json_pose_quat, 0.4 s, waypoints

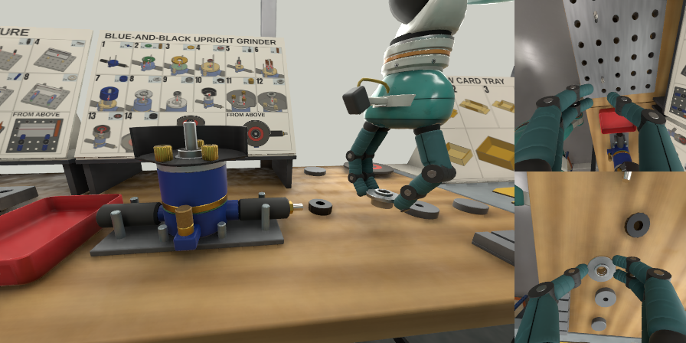R 409 -211 51, 1 1 -100, 98 21 2, 34, tips 0 -25 145, 12 25 146, -12 26 146. L 372 452 195, 0 0 -100, 98 -17 0, 19, tips 0 19 145, 12 -18 146, -12 -18 147. Base. Head -6 16. Camera 190 -10 148, 96 -10 -27, -11 -99 0
{"right": {"position": [0.409, -0.211, 0.051], "rotation": [0.002, 0.630, 0.777, 0.008], "gripper": 0.034, "thumb": [0.000, -0.025, 0.145], "index": [0.012, 0.025, 0.146], "middle": [-0.012, 0.026, 0.146]}, "left": {"position": [0.372, 0.452, 0.195], "rotation": [0.001, 0.766, 0.643, 0.002], "gripper": 0.019, "thumb": [0.000, 0.019, 0.145], "index": [0.012, -0.018, 0.146], "middle": [-0.012, -0.018, 0.147]}, "base": [0.000, 0.000, 0.000], "head": [-0.107, 0.276]}

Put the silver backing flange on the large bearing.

{"right": {"position": [0.410, -0.195, 0.112], "rotation": [0.004, 0.602, 0.799, 0.004], "gripper": 0.019, "thumb": [0.000, -0.011, 0.141], "index": [0.012, 0.013, 0.142], "middle": [-0.012, 0.013, 0.142]}, "left": {"thumb": [0.000, 0.020, 0.145], "index": [0.012, -0.019, 0.146]}}
